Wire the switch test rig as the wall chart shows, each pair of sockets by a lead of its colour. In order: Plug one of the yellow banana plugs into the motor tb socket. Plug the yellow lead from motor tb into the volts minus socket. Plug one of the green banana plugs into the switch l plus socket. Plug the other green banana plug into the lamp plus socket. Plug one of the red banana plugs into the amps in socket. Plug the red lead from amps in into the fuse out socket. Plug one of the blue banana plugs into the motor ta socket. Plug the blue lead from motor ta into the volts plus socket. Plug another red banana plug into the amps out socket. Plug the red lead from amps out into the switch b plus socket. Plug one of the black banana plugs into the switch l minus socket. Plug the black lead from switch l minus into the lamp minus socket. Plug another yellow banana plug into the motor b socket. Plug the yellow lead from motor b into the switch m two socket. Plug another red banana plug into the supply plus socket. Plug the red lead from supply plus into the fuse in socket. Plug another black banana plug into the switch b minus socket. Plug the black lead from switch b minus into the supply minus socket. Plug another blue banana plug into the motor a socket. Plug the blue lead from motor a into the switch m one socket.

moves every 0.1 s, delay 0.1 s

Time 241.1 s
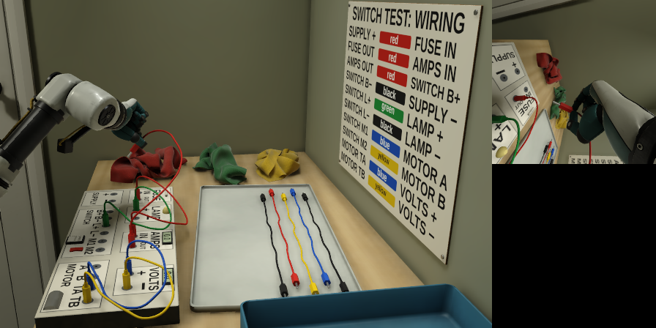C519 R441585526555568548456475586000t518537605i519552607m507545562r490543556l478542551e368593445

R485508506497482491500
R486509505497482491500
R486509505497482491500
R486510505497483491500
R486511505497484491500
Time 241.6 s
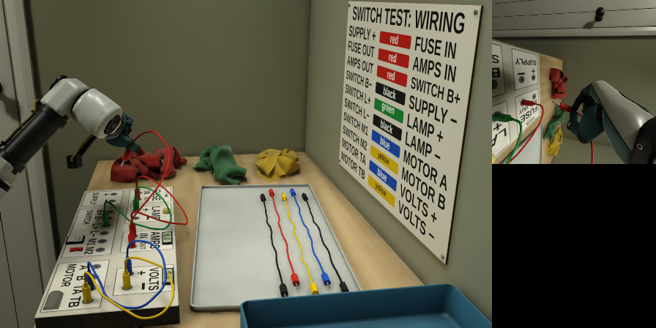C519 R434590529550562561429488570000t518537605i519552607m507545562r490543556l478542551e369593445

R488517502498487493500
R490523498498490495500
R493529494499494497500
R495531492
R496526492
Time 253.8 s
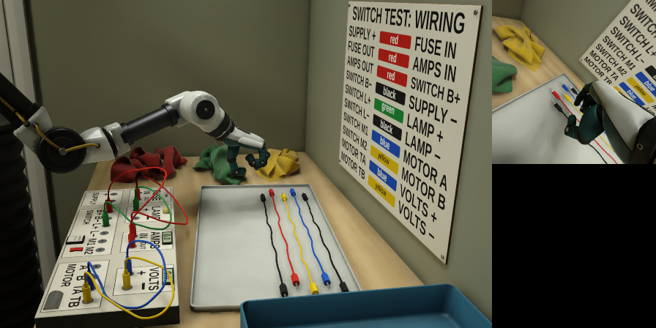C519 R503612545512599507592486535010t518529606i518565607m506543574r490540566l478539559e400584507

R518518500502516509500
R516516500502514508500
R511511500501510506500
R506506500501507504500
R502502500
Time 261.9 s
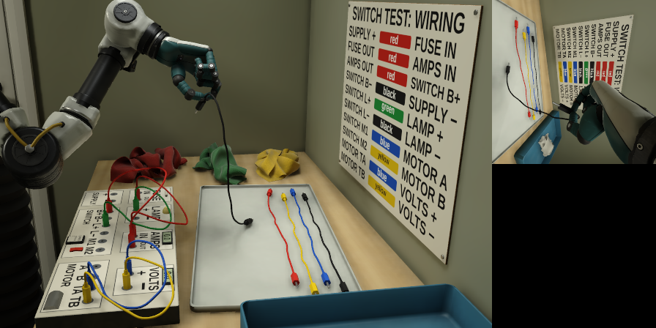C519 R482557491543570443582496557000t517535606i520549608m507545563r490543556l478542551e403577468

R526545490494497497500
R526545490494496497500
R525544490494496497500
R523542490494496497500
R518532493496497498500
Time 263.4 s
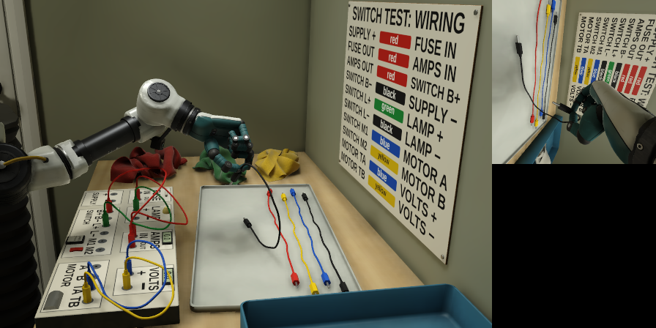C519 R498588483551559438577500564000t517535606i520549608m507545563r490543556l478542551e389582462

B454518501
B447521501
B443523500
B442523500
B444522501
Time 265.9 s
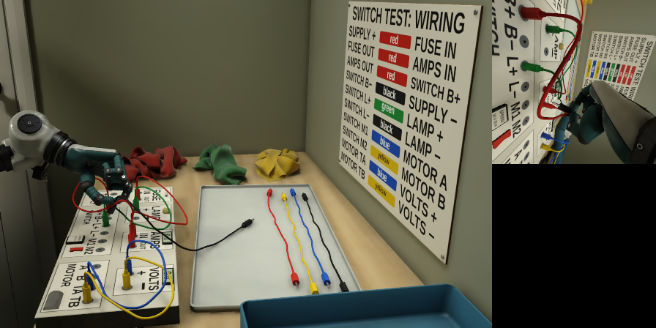C519 R438603475551559437578500563000t517535606i520549608m507545563r490543556l478542551e326588457

R496513503
R498505502
hold
R499498500
hold
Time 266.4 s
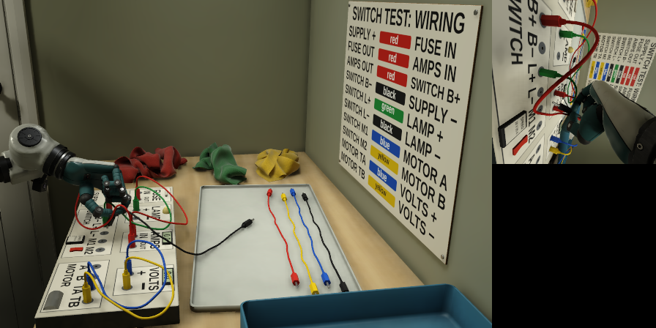C519 R437609476551559437577500563000t517535606i520549608m507545563r490543556l478542551e323590459

hold
hold
R496502506
R493507511499500501500
R493509512
R495508509
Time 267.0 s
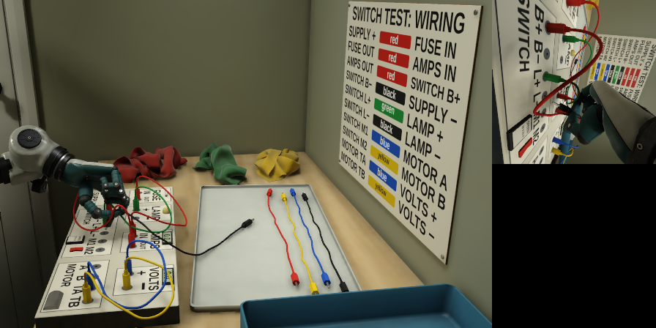C519 R435611479551559437577501563000t517535606i520549608m507545563r490543556l478542551e321592462

R497506505
R498505502
R499504500
R499503501
R498501502
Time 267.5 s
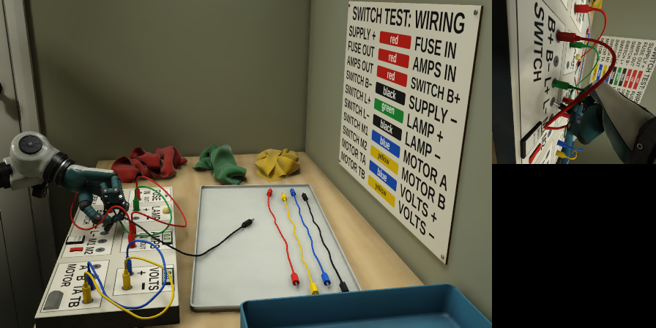C519 R435614480551559437577501563000t517535606i520550608m507545563r490543556l478542551e320592464

R497498502
R496496503500499499500
R494496504499499499500
R493496505498500499500
R493496506498500499500
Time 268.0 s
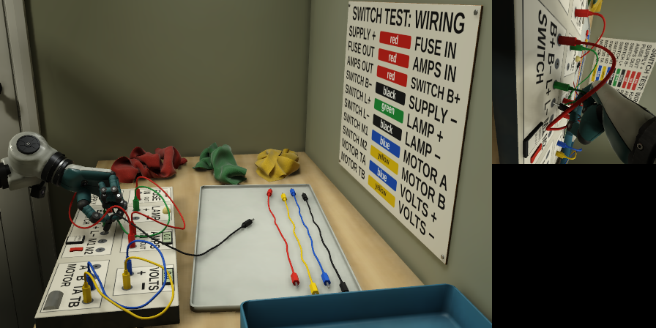C519 R433614481552558437577501564000t517535606i520550608m507545563r490543556l478542551e319593464

R493497507499500499500
R493497506499500499500
R493498506499500499500
R492499506498500499500
R492500506498500499500
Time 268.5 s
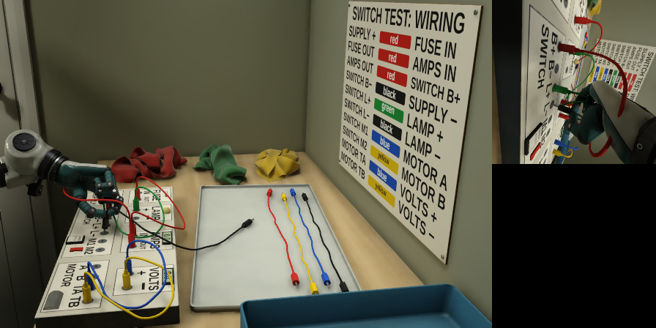C519 R431612483553555436577500564000t516535606i520550608m507545563r490543556l478542551e317594466

R492500506
hold
hold
R498500501500501500500
hold
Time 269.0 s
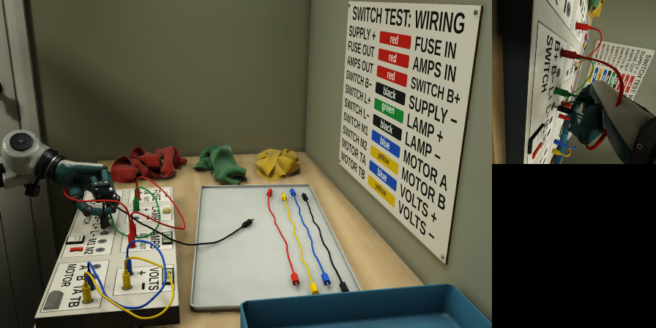C519 R429612485554553435577501564000t516535606i520550609m507545563r490543556l478542551e315595468

R498500501500500500500
hold
hold
hold
R498503499t503516491i503484487
R498506499
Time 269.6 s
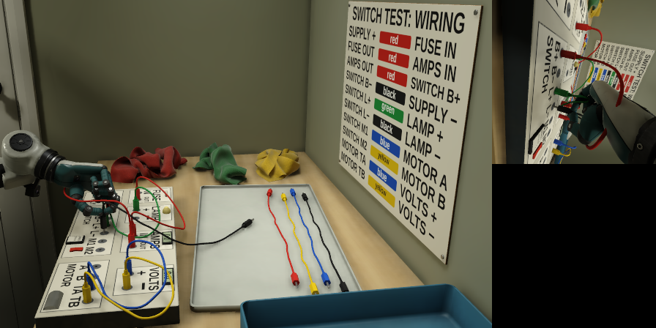C519 R429612485554553435577500564000t516535606i520550609m507545563r490543556l478542551e314595468

R497508499
R497510499t504517491i504484487
R497509498
R497511498
R497512498
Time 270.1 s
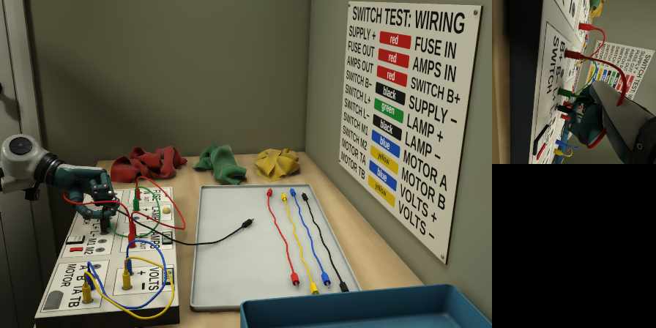C519 R429614485555552435577499564000t516536606i519550609m507545563r490543556l478542551e314596467

R497512498
R498509499
R498508499
hold
hold
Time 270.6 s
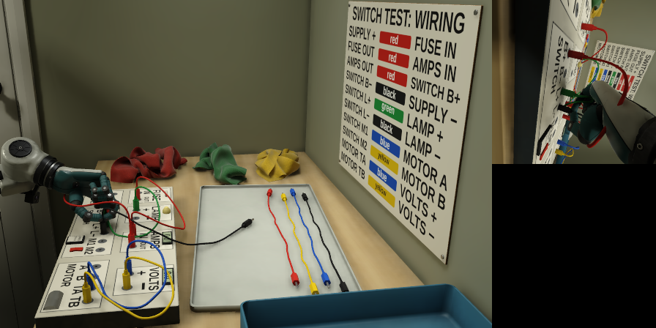C519 R429615485555552435577499564000t516536606i519551609m507545563r490543556l478542551e313596467

hold
hold
hold
hold
hold
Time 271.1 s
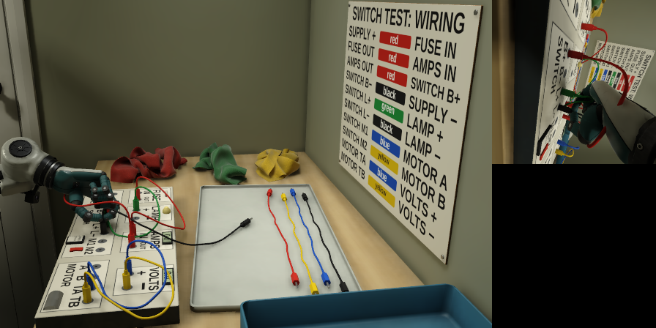C519 R429615485555552435577499564000t516536606i519551609m507545563r490543556l478542551e313596467

hold
R499503499t504515492i504485488
R499498499500500501500t503508495i502494493m500499503r500498502l501499502
R499497499t502498499i499507498m500499507r500499504l500499503
R498496501t501493502i498513499r500498506l500499505
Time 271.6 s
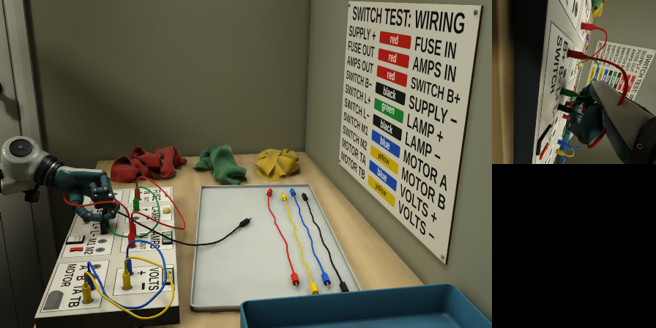C519 R429615484554553435577500564000t517536606i520552608m507544565r490542557l478541552e314596467

R494492507499500499500t500491503i498514500m499500507l500499504
R489487514t500494502i499508501r500500502
R486479518t500498499m500500505r500500502l500500502
R485471518m500501505r500500502
R488461515501500500500i500499500m500500502l501500502
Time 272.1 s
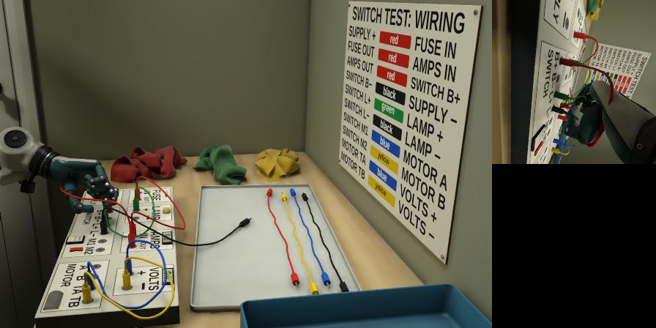C519 R425609489555552435577500564011t517529607i518566608m506543574r490541563l478540557e311597470

R492455509502501500500m500500499r500500502l501499502
R497457502504504500500
R502465496507508501500
R507473490510511501500
R509477487513513500500
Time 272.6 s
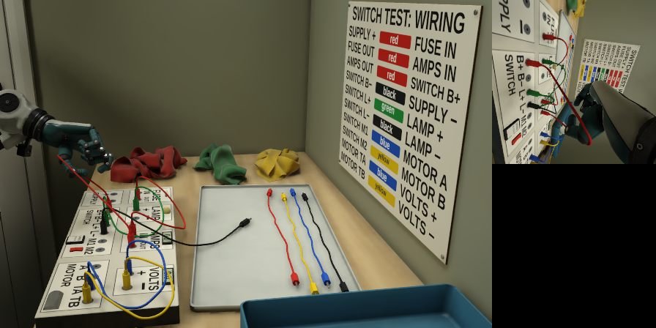C519 R423592491550557435581496559009t518530606i518565608m506544574r490541566l479539560e316596475

R509480485514515500500
R509480484514515500500
R510480483514515501500
R510479483514514501500t497498501
R509479483513513501500t496497501
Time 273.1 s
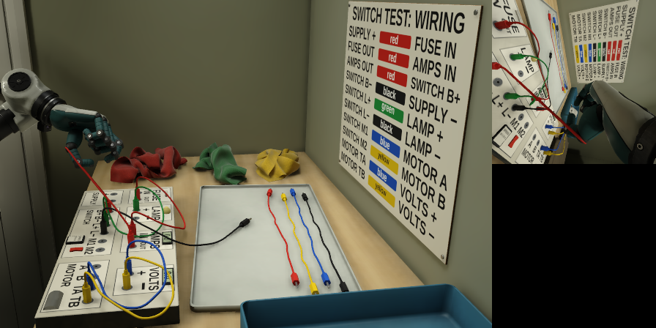C519 R429585484534572440593485534009t519530606i518565608m506544574r490541566l479539560e328591471

R509484485513512501500t499499500
R508489489510510501500
R505492494506507500500
R502495498503503500500t501501500
hold
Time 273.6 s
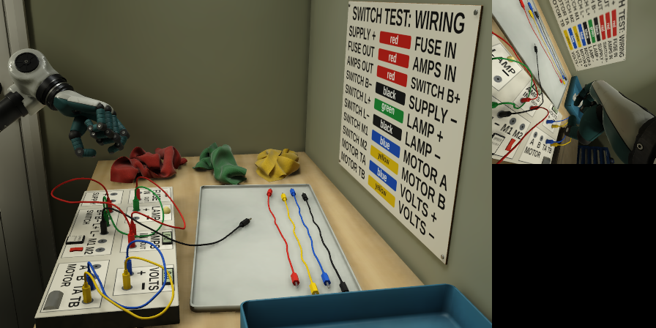C519 R432579478524582448597482515011t517528606i518565608m506544574r490541566l479539560e337584467

hold
hold
hold
hold
B501499501
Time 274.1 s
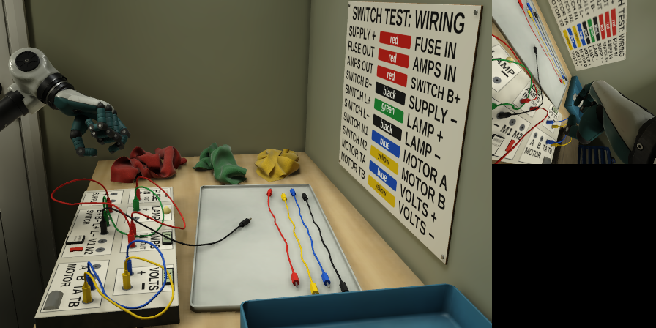C519 R432579478524582449597482515010t518529607i518565608m506544574r490541566l479539560e338584466

B507496507
B518491516
B528486525
B536482533
B541480537
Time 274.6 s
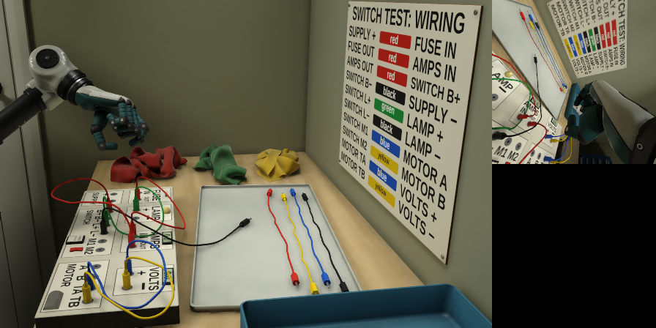C519 R443579488527582450596482521010t518529607i518565608m506544574r490541566l479539560e348584470

B543479539
B540480536
B534483531
B526487524
B516492514
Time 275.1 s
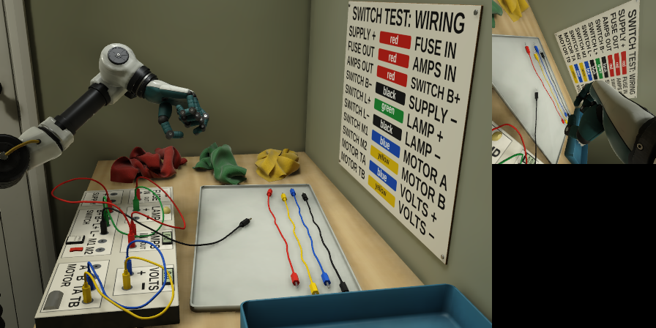C519 R471579516532582454593482533010t518529607i518565608m506544574r490541566l479539560e377584486

hold
hold
hold
hold
hold
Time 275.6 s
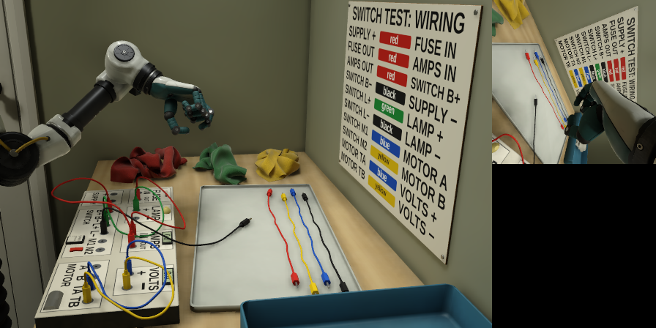C519 R472578519534582454592481535010t518529607i518565608m506544574r490541566l479539560e382584488

hold
hold
hold
hold
hold
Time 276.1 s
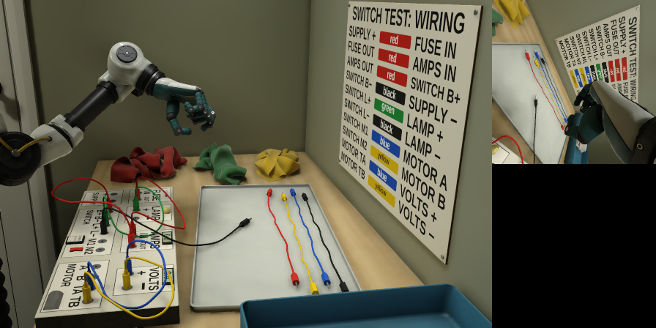C519 R473579519533582454592482535010t518529607i518565608m506544574r490541566l479539560e383584489

hold
R502501498502503500500
R505503495505506501500
R508506491509510502500
R511508488512512503500
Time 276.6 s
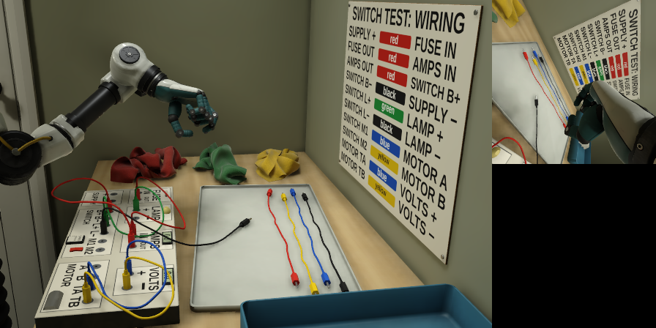C519 R474580518530585456594481529010t518529607i518565608m506544574r490541566l479539560e383583488

R512510486513514503500
R513510486514514503500
R512511487513514503500
R513511487513514503500
R513512487513514503500
